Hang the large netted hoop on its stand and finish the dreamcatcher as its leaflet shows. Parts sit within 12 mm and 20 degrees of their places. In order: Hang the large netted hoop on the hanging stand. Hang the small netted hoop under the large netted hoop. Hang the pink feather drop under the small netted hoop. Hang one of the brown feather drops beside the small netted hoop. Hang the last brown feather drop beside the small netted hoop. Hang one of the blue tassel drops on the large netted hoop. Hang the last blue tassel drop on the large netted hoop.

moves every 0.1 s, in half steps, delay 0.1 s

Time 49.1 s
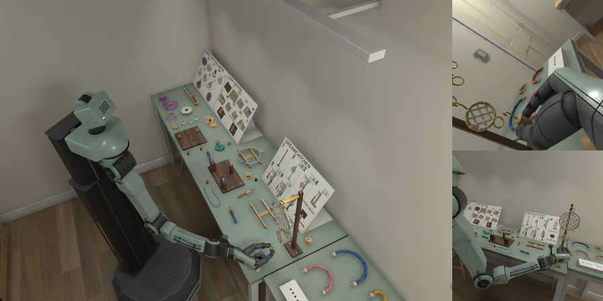C544 R524845443591500542541516410004t520539648i521572650m508553580r486550571e386854490

hold
hold
R501500502
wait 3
R516504508502500499500
R532506517
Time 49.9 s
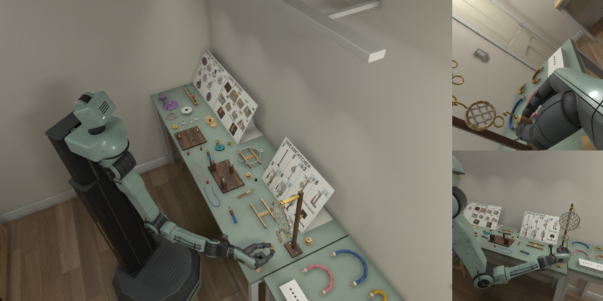C544 R525845443591500542541516410004t520539648i521572650m508553580r486550571e387854490

R534506517
R529502513
R523500511
R519500509
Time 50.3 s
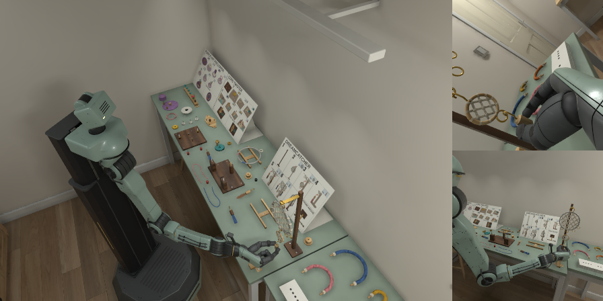C544 R532846447591500542541516410004t520539648i521572650m508553580r486550571e391852490

R511506505
R504510502
R498510501
R497508500
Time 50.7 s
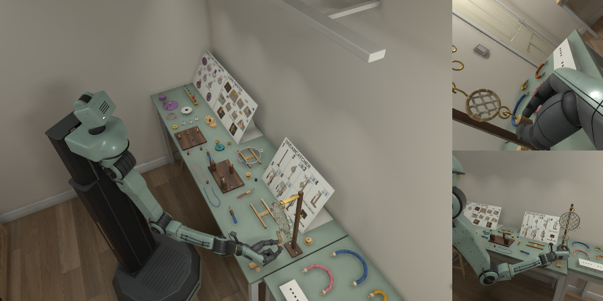C544 R534847447591500542541517410004t520539648i521572650m508553580r486550571e392852490

R499506498
hold
hold
hold
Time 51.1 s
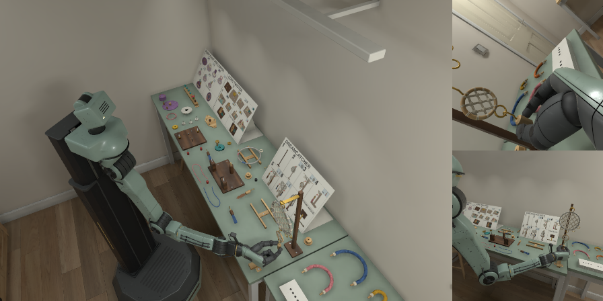C544 R533848447591500542541516410004t520539648i521572650m508553580r486550571e392852490

hold
R500502500t500504499i501497499
R500504500t500501500i500499500
R497502500t500499500i500501500
hold
R497500500t500499500i500501500
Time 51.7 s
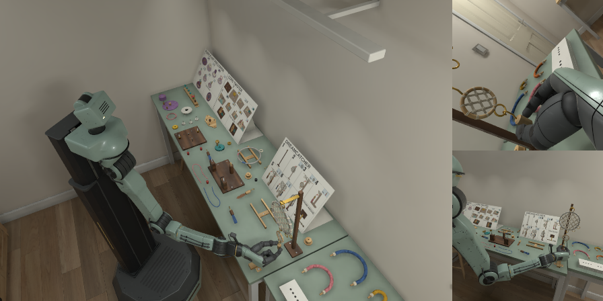C544 R533849447591500542541517410006t520538648i521573650m508553580r486550571e391852490

R497500500t500499500i500501500
R493500497t500497500i499503500
R488500494t500496500i499504500
R477500489t500496500i499504500m500500503r500499503
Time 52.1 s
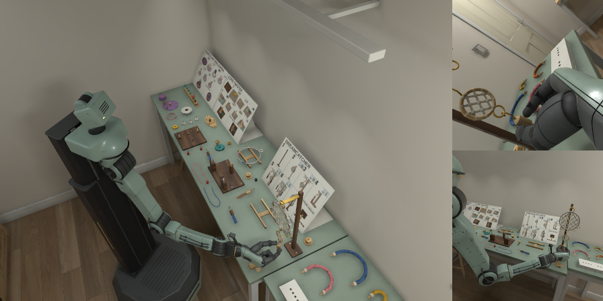C544 R532849447591500542541516410010t519535648i521576650m508553580r486550571e390853490

R469498485m500501504r500499506
R469498485i500502500m500502504r500499506
R473498487m500500503r500500504
R484498492m500500503r500500502
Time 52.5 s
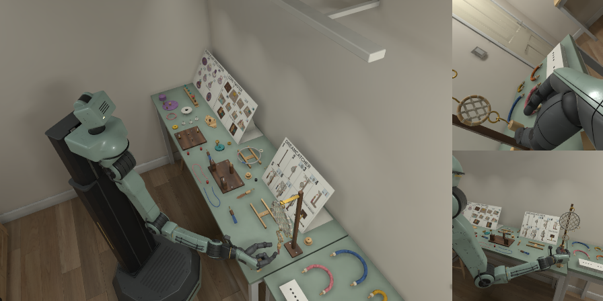C544 R525849444591500542541517410015t519533648i521580650m508554585r486548578e386854491

Rr500500502
Rm499500502
Rm499500502
R497500502t500499500i500501500
R482494503498498501500m500499502
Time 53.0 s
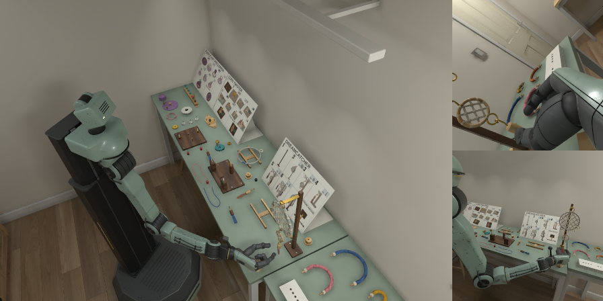C544 R524849443591500542541516410015t519533648i521580650m508553588r486548580e386854491

R470486509494496502500
R462472540486492508500
R462462577479486515500
R472462601475482520500
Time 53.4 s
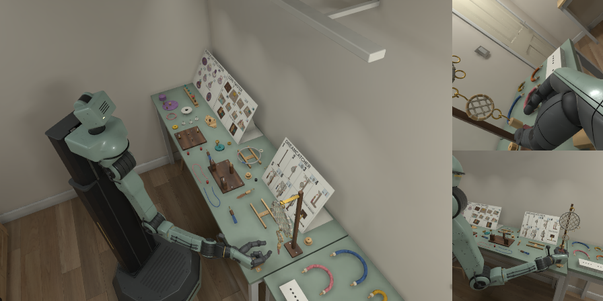C544 R519846447589505545544513411015t519532648i521581650m508553589r486548580e381855493

R485470612476482525500
R498480617478486528500
R508490620477488529500
R516498622478488528500
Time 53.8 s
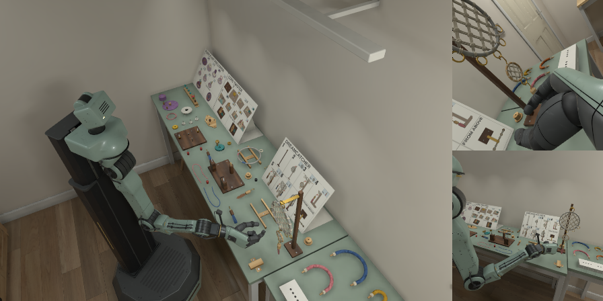C544 R514840474580533551552506415016t519532648i521581650m508553590r486548580e378856499

R522502622483490527500
R525506620486492525500
R527506619486492522500
R523506621488494521500
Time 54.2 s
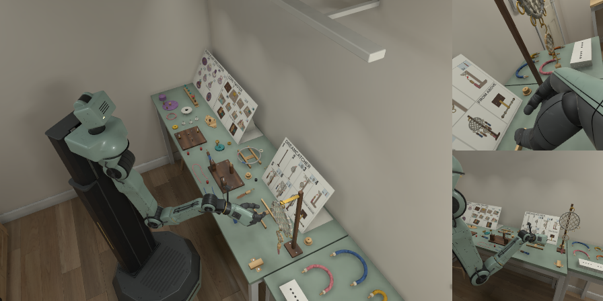C544 R519842501568554550556506417016t519532648i521581650m508553590r486548580e387855503

R521504621488496521500
R518502620488498518500
R515500620489498515500
R511498621491498514500
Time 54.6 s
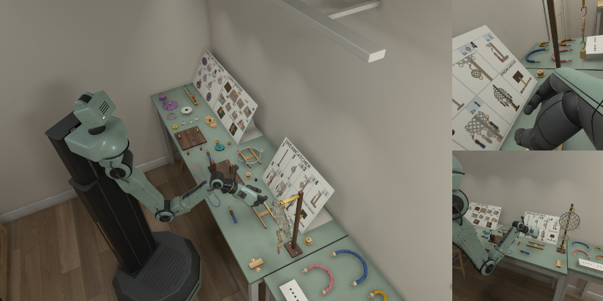C544 R522844527559567545556506418016t519532648i521581650m508553590r486548580e399851512

R506496621489500513500
R503494624491500511500
R500492623491502511500
R499490622491502511500
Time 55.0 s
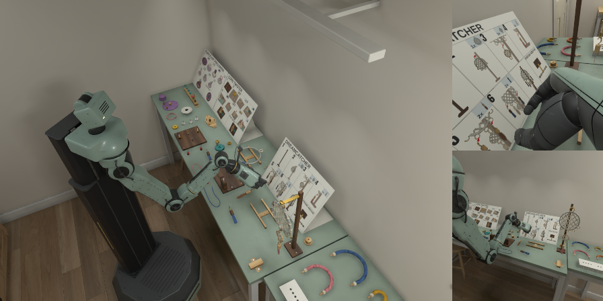C544 R523843554552576539555505417016t519532648i521581650m508553590r486548580e408844526

R498490620491502509500
R499490622491504509500
R502490619490506510500
R508492603490508510500
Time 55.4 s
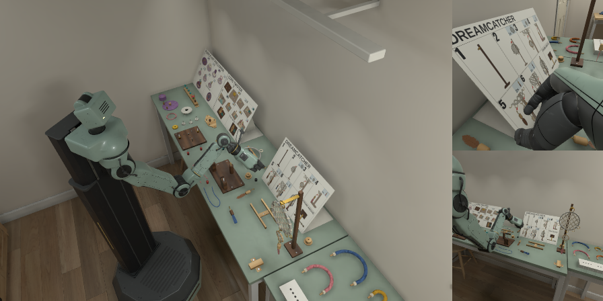C544 R523841581548582532552503415016t519532648i521581650m508553590r486548580e416833544

R512496585491508509500
R518500569494508509500
R523506552496508508500
R526512540496508508500
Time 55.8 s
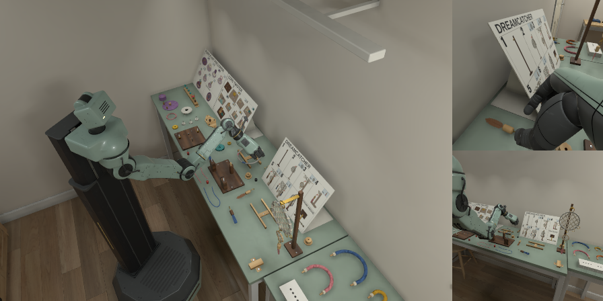C544 R526841598544587523546500411016t519532648i521581650m508553590r486548580e423818557

R528522525496508508500
R527532510496506508500
R523538501497506507500
R513538498
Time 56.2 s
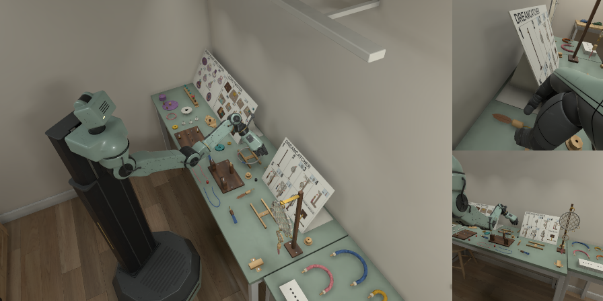C544 R532847603540590517540499408016t519532648i521581650m508553590r486548580e430806563

R505530496501502502500
R500516497
hold
hold
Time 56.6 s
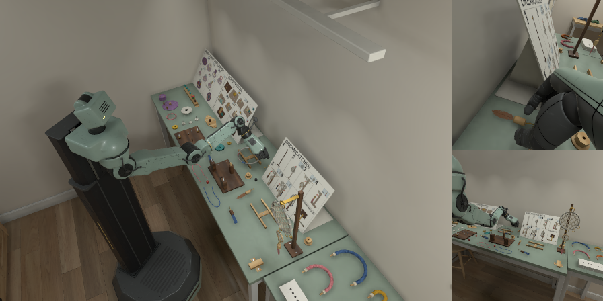C544 R533852602539590517539500408016t519532648i521581650m508553590r486548580e431804563

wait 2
R499500498
hold
R499498498
hold
